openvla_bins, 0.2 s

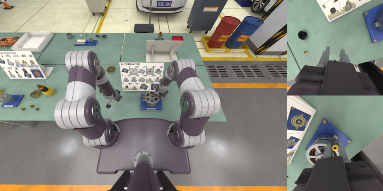R 153 7 882, 1 46 89, 75 59 -31, 23. L -217 11 812, -4 11 99, 82 57 -3, 35. Base. Head 0 62. Camera 908, 0 -47 -88

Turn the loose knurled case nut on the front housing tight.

128 128 128 127 167 205 0 128 128 128 128 128 128 96 128 128 128 128 128
